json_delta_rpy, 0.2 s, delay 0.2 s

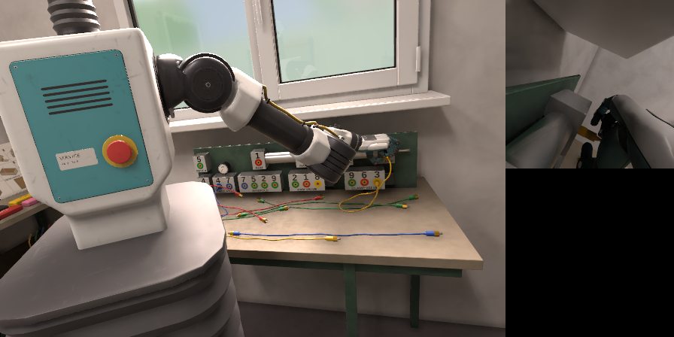R 320 -789 144, 4 -55 -83, -38 -78 50, 16, tips 17 25 106, 17 69 108, 7 43 70, -10 41 61, -21 40 55. Base. Camera -540 -144 478, 94 -18 -29, -23 -96 -14

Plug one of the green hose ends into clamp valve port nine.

{"arm": {"position": {"x": -4.3, "y": 10.0, "z": 13.0}, "grip": 0.16, "ring": {"ring_x": 0.1, "ring_y": 0.5, "ring_z": 1.0}}}
